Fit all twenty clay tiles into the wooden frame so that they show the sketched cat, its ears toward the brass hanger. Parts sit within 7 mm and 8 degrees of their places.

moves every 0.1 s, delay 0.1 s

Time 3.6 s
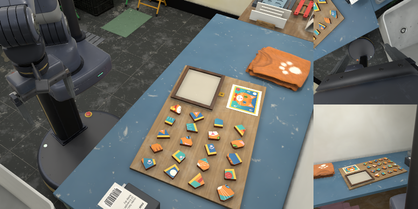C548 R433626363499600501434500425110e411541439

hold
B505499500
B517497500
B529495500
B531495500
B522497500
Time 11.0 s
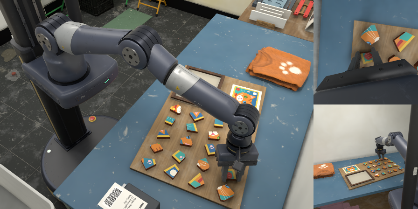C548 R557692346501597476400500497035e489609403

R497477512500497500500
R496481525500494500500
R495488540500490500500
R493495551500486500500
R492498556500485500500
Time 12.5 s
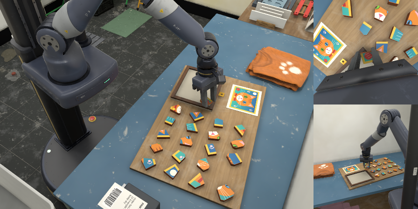C548 R548683421516597481425499434035e479568439

R492499556501486500500
R492499556500485500500
R492499555500485501500
R492499556501485501500
R492500553501486500500
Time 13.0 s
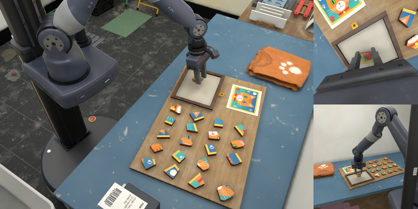C548 R544683451520597486446499416035e476564454

R493503543500488500500
R495506531500492500500
R497505516501496500500
hold
hold
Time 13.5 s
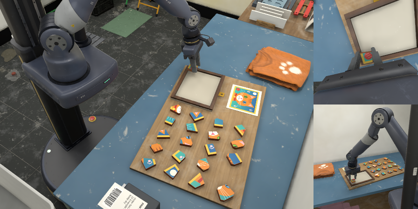C548 R541685469521597490461499408035e475564463

hold
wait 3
R500499499
hold
hold
hold
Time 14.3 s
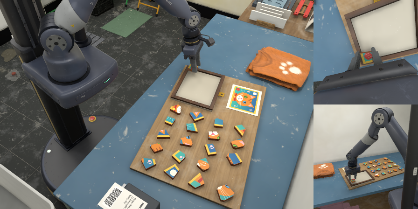C548 R542685469521597490461499408035e475564463

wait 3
R499503499
R500506499
R500507499
R499506499
R498506501
R498505502
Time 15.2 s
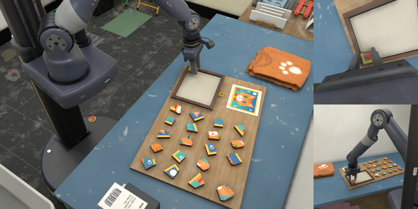C548 R542688468521597490461499408035e477566463

R499503501
R499501500
R499500500
hold
hold
R499499500500500500510
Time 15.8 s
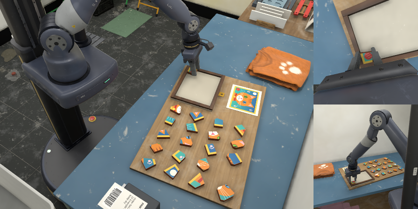C548 R542690469521597490461499408035e478567464

R499499500500500500504
hold
hold
hold
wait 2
R499495499
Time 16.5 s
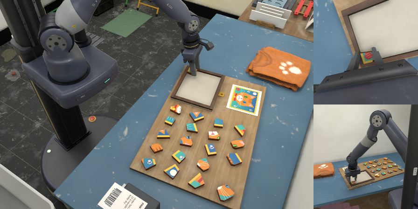C548 R541690469521597490461499408039e477567464

R499490498500500500505
R498489489500504500500
R496492478501508502500
R494496465502513503500
R493498456502517503500
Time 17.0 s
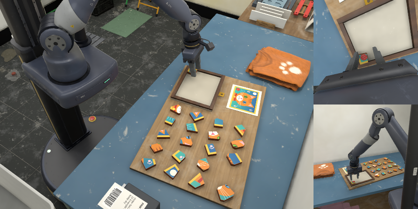C548 R541686464519598490455499411044e476564461

R492499452502519504500
R492499451503519504500
R492500452503519503500
R492500451503519503500
R493499451503519503500
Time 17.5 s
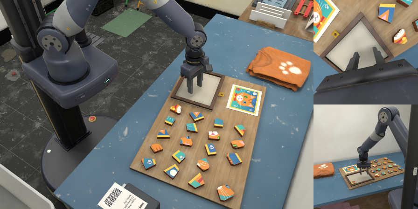C548 R537686436508599490425500434044e476564447

R492499452503518502500
R492499452503518502500
R492500451504519502500
R492500451504519502500
R492500453504518501500
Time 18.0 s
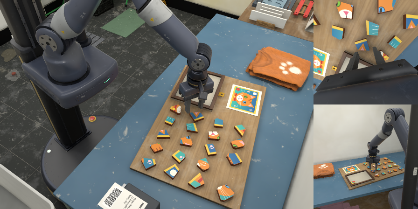C548 R534686413502600495408500461044e476567432

R493505462503515501500
R495509473502510501500
R496507486500506500500
R498501496
R499499500
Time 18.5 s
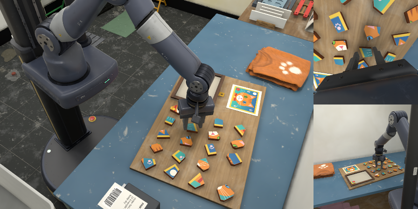C548 R531689395499600499401499484044e476571421

hold
hold
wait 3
R498503501
R498507502
R499508501
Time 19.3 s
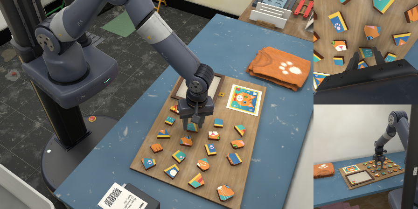C548 R531690395500600499401499484044e477572421

R499505500
R499502500
hold
hold
R499499500500499500488
hold
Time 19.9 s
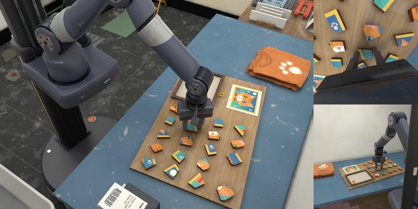C548 R531693395499600499401499484044e478573420

hold
hold
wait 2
R499490500
R499481502
R501480511501496500500
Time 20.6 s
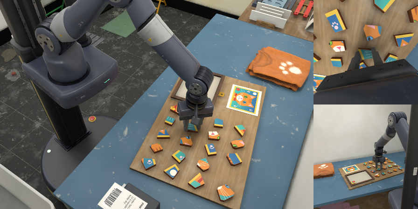C548 R531691395499600499401499483035e477572421

R504485524501490500500
R508491538500485500500
R510497549500481500500
R511499554500478500500
R512499555500477500500
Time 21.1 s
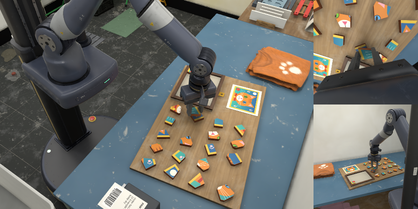C548 R534685411499600499407499463035e476568430

R511499554501478500500
R511499554501479500500
R511499553501479500500
R511499554501478500500
R511499554501478500500
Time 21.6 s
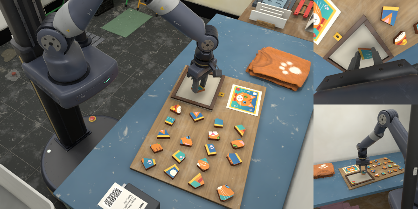C548 R541685441499600499431499428035e480568445

R511500552500479499500
R508504542500483500500
R505506530501488500500
R503504515501493500500
R500501504
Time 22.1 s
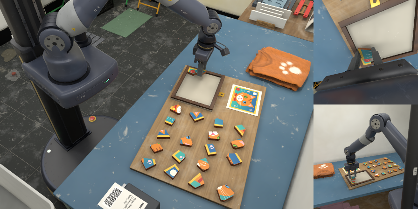C548 R546686464499600499457499410035e483572458

R499499500
hold
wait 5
R499501499500501499500
R499504499
R499506500
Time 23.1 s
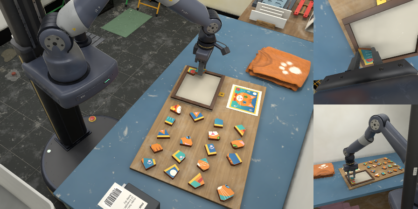C548 R547687466499600500461499408035e484573459

R499506501
R498505501
R498503501
R499502500
hold
